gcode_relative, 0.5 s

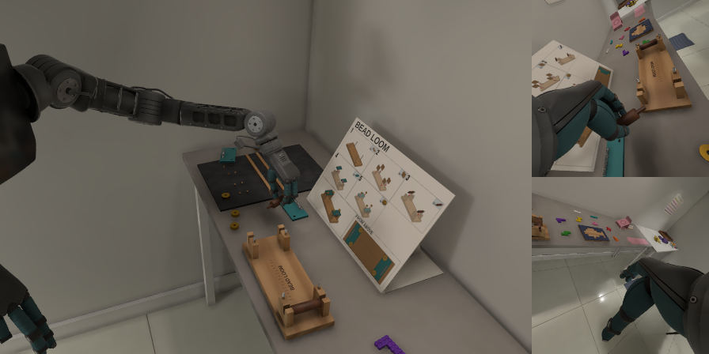R 433 -155 298, 0 0 -100, 100 0 0, 96, tips 15 -12 123, 24 105 124, 6 106 125, -10 40 66. L 476 562 101, -1 -3 -100, -97 23 0, 17, tips 15 -29 125, 23 -62 125, 6 -61 126, -11 -43 56. Base. Camera 971 -333 866, -43 71 -56, 85 52 0

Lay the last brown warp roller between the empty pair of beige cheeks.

T2 G91 G1 X22.5 Y-96.1 Z-2.6 A-1.6 B-0.2 C-27.0 S2.6
